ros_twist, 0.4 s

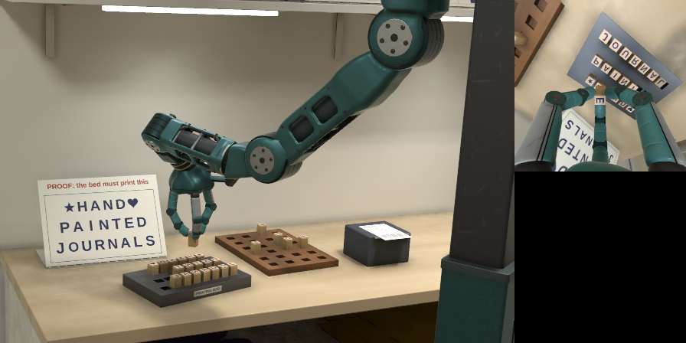R 565 -53 111, -3 -10 -100, 19 98 -10, 17, tips 0 -17 152, 15 8 152, -14 8 152. Base. Camera -545 1348 649, 55 -81 -22, -82 -57 5

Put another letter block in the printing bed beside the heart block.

twist: {linear: {x: -0.014, y: 0.159, z: -0.008}, angular: {x: 0.13, y: 0.39, z: 1.63}}
gripper: {position: 0.003}
thumb: {thumb_x: 0.000, thumb_y: 0.003, thumb_z: 0.000}
index: {index_x: 0.000, index_y: 0.000, index_z: 0.000}
middle: {middle_x: 0.000, middle_y: 0.000, middle_z: 0.000}
cmd_vel: {linear: {x: 0.000, y: 0.000}, angular: {z: 0.000}}
